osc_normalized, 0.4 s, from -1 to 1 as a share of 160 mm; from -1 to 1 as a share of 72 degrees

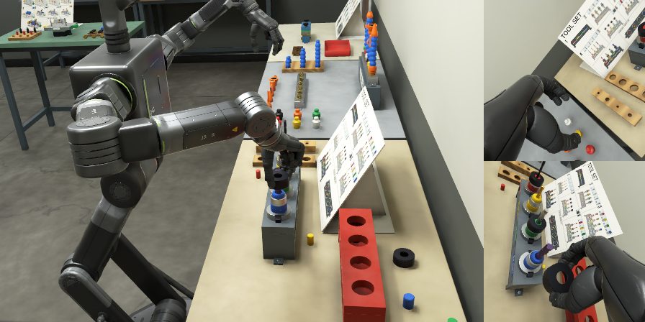R 432 -265 246, 0 -1 -100, 48 88 -1, 42, tips 15 15 124, 24 73 125, 6 71 125, -10 43 56, -22 42 51. L 332 449 343, 0 0 -100, -94 34 0, 57, tips 15 -11 124, 24 -83 126, 6 -83 125, -10 -40 66, -22 -40 59. Base. Camera 531 -1297 832, -16 87 -46, 99 14 -7

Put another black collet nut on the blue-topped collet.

[-0.045, 0.320, 0.091, 0.005, -0.002, 0.091, 0.43, 0.000, 0.000, 0.000, 0.000, 0.000, 0.000, 0.000, 0.000, 0.000, 0.000, 0.000, 0.000, 0.000, 0.000, 0.000, 0.002, 0.006, -0.003, 0.000, 0.000, 0.000, -0.19, 0.000, 0.000, 0.000, 0.000, 0.000, 0.000, 0.000, 0.000, 0.000, 0.000, 0.000, 0.000, 0.000, 0.000, 0.000, 0.000, 0.000, 0.000]
